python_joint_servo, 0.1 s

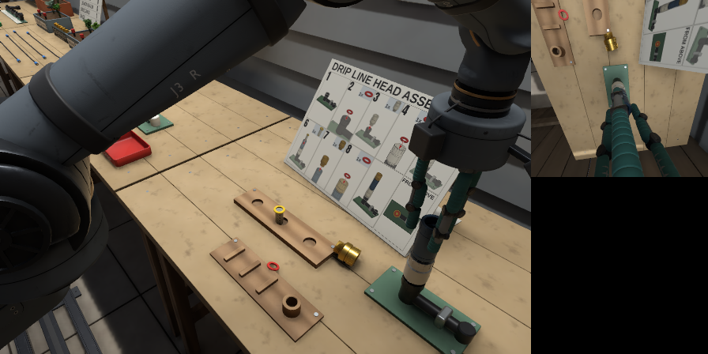R joints 72 -38 52 66 -21 74 -166, 497 -410 179, -1 1 -100, 93 37 0, 43. Torso joints 824. Base. Camera 45 -420 557, 67 46 -59, 55 -83 -2
arm.servo_j([1.252, -0.659, 0.906, 1.150, -0.358, 1.290, -2.898])
arm.gripper.move(0.043)
torso.move(0.824)
base.move(0.000, 0.000, 0.000)

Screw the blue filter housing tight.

arm.servo_j([1.253, -0.661, 0.904, 1.152, -0.358, 1.289, -2.895])
arm.gripper.move(0.030)
